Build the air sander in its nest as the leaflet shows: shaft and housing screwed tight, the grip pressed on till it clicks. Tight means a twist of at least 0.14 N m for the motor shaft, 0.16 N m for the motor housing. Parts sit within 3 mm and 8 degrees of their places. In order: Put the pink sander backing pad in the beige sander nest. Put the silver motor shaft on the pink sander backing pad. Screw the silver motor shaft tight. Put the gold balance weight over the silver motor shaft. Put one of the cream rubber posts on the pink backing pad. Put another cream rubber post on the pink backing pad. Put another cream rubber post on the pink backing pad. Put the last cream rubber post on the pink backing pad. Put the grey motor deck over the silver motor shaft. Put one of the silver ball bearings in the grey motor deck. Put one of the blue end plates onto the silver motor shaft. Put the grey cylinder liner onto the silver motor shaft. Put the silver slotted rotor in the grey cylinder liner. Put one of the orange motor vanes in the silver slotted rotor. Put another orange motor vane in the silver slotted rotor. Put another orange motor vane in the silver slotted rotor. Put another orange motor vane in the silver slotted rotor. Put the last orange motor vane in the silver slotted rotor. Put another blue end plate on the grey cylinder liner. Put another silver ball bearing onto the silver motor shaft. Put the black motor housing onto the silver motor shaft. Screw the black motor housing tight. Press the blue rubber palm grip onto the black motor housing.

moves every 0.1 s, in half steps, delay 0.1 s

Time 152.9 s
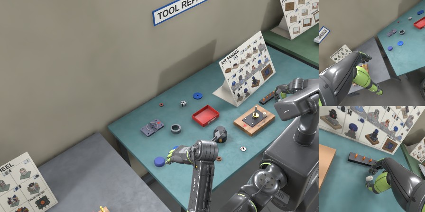C544 R646848603500600500474500596032t515523624i524571626m507570625r490540566l478539560e704763535 L500755431500600500570500429096t515512623i521394624m504394625r487393622l472396602e505756355

hold
hold
R499498497t500506500i500494500m500495500
hold
Ri500494500m500495500
Rt500504500i500494500m500495500
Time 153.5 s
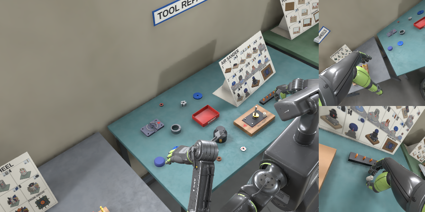C544 R646848602500600500474500596021t515529624i524565626m507566625r490540566l478539560e704763535 L500755431500600500571500429096t515512623i521394624m504394625r487393622l472396602e505756355

Rt500504500i500494500m500495500
Rt500504500i500494500m500495500
R500498500t500504500i500494500m500495500
Rt500504500i500494500m500495500
Rt500500499i500498500m500494500
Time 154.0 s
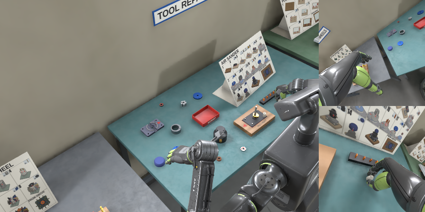C544 R646848602500600500474500596010t515532625i524557626m507559626r490540566l478539560e704763535 L500755431500600500570500429096t515512623i521394624m504394625r487393622l472396602e505756355

Rt500504499i499497499m500498499
Rt501510497i499496498m499498498r500500498l501501498
Rt501512497i499496498r500500497
Rt501510497m500497498r500500497l501501497
Ri499494498m500496498r500500497
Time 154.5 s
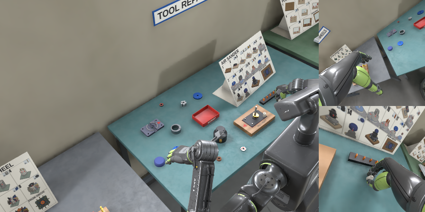C544 R646848602500600500474500596008t515534624i524556626m506558625r490540563l479540558e704763535 L500755431500600500571500429096t515512623i521394624m504394625r487393622l472396602e505756355

Rm500495498r500500497l501500498
Rt501509498r500500497l500500498
Rr500500497l500500498
Rt501510497l500500498
Rr500501497l500501498
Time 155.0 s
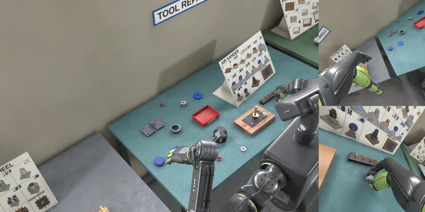C544 R646848602500600500474500596008t515534624i524556626m506558625r490540559l479540554e704763535 L500755431500600500570500429096t515512623i521394624m504394625r487393622l472396602e505756355

Rt501511497l500501498
Ri498494498l500501498
R501496498r500501499l500501498
R499484497m500495498
R495470496i499493498r499501499
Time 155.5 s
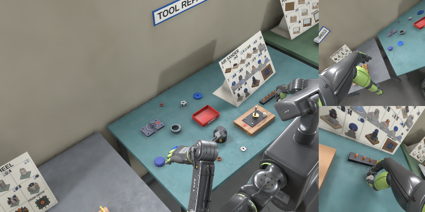C544 R646846602500600500474500596008t515534624i524556626m506558625r490542557l478542551e705763534 L500755431500600500571500429096t515512623i521394624m504394625r487393622l472396602e505756355

R482456490t501511497r499501499e509506486
R465450479500498500500t501512496
R444452467i498493497
R427458459
R418466456
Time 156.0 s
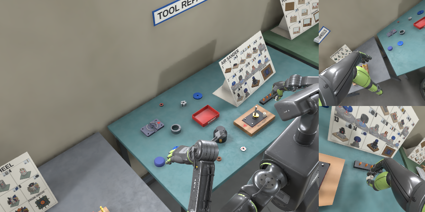C544 R635835596500600500473500596007t515534624i524556626m507558625r490542556l478542551e705764535 L500755431500600500571500429096t515512623i521394624m504394625r487393622l472396602e505756355

R415476453500498500500
R415486453
R419492454
R429498460
R443506469
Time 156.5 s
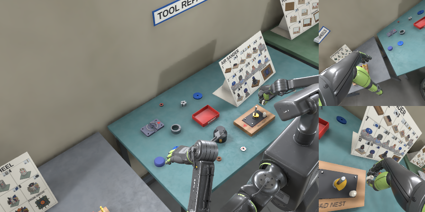C544 R613832584500600500472500596007t515534624i524556626m507558625r490542556l478542551e693762546 L500755431500600500571500429096t515512623i521394624m504394625r487393622l472396602e505756355

R465514479
R484518490500498500500
R498512495
R501502498
Re501494503
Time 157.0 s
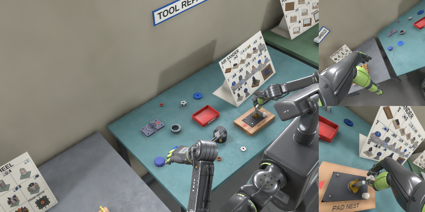C544 R608835581500600500471500596007t515534624i524556626m507558625r490542556l478542551e688762550 L500755431500600500570500429096t515512623i521394624m504394625r487393622l472396602e505756355

hold
hold
hold
R501504498501500503500
R501508498
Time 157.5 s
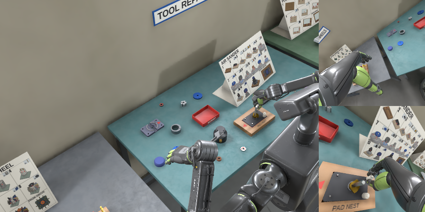C544 R608835581499600500471499596007t515534624i524556626m507558625r490542556l478542551e688761550 L500755431500600500571500429096t515512623i521394624m504394625r487393622l472396602e506755355

R501510496502500501500
R501510498502500501500
R501510498
R500510500t503512497m499494498r500501500
R501510498
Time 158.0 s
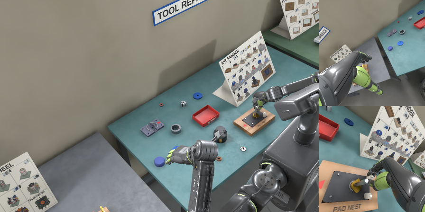C544 R608838581499600501471498596007t515534624i524556626m506558625r490543556l478542551e687762550 L500755431500600500571500429096t515512623i521394624m504394625r487393622l472396602e506755355

R501510498
R501510498
R500508500
hold
R501498498
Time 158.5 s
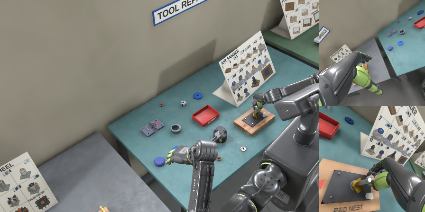C544 R608840581499600502471498596007t516534625i524556626m506557625r490543556l478542551e686762551 L500755431500600500570500429096t515512623i521394624m504394625r487393622l472396602e506755355

hold
Rt501512496
hold
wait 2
Rt500507498i499496499m500497499
R500498500502502501500t500501500i500499500m500499500
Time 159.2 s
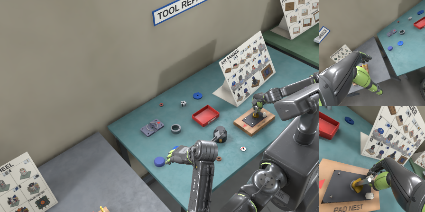C544 R608840581499600501471498596007t515534624i524556626m506557626r490543556l478542551e686762551 L500755431500600500571500429096t515512623i521394624m504394625r487393622l472396602e506755355

Rt500498500i500502500m500502500
R501500498500500500500t500496500i500504500m500504500
Rt500492499i501514500m500510499r500499502l500499501
Ri500511500m500511500r500497503l500499504
R502498501t500497500i499506500m500506500r500499503l500499503
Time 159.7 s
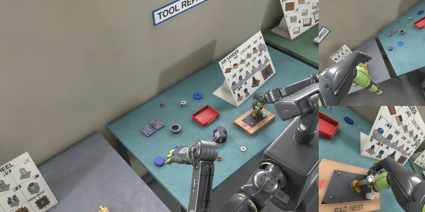C544 R607841581499600502472498596025t515526624i525567626m506566625r490542558l478541552e686762551 L500755431500600500571500429096t515512623i521394624m504394625r487393622l472396602e506755355

Rr500499506l501499505
hold
Rr500500504l500500503
Rr500500502l500500502
R501496498m501499500r500500502
hold
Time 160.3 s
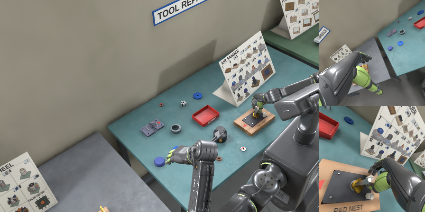C544 R608840581499600502472498596026t515526624i523568626m506568625r490541564l478540558e686762551 L500755431500600500570500429096t515512623i521394624m504394625r487393622l472396602e506755355

R501498498l501500501
hold
Rl501499501
R503490499
R503478499
R503466499
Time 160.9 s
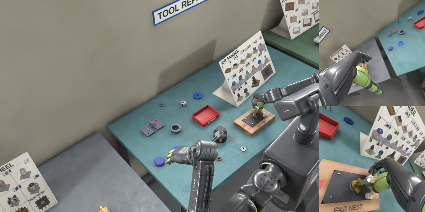C544 R608838581499600502472498596026t515526624i523568626m507567625r490541566l479539560e687762550 L500755431500600500570500429096t515512623i521394624m504394625r487393622l472396602e506755355

R505462498500502500500
R519464494500510500500
R540472489500522500500
R563482484498536499500
R581488480498548499500
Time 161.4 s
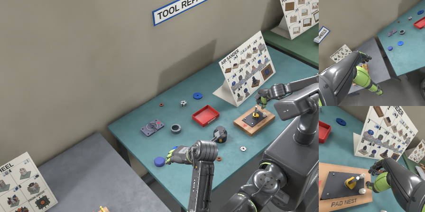C544 R614831579499600502483498599026t515526624i523568626m507567625r490541566l479539560e692761547 L500755431500600500570500429096t515512623i521394624m504394625r487393622l472396602e506755355

R591496477498558499500
R593502476498564499500
R592508475498566499500
R591512477498566499500
R586518480498560499500
